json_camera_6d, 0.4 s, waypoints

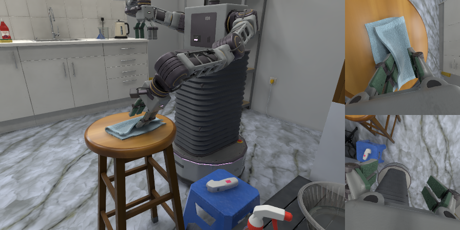R -134 -381 1076, -1 93 38, -60 -31 74, 112. L -112 6 746, -48 56 68, -55 -79 27, 36. Camera 1052, 1 -93 -38
{"right": {"position": [-0.134, -0.381, 1.076], "rotation": [-0.798, 0.224, -0.559, -0.602, -0.305, 0.738], "gripper": 0.112}, "left": {"position": [-0.112, 0.006, 0.746], "rotation": [-0.689, 0.241, -0.683, -0.546, -0.793, 0.270], "gripper": 0.036}}

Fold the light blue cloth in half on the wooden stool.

{"right": {"position": [-0.134, -0.381, 1.076], "rotation": [-0.798, 0.223, -0.559, -0.602, -0.304, 0.738], "gripper": 0.112}, "left": {"position": [-0.102, -0.026, 0.724], "rotation": [-0.721, 0.216, -0.659, -0.522, -0.794, 0.311], "gripper": 0.036}}
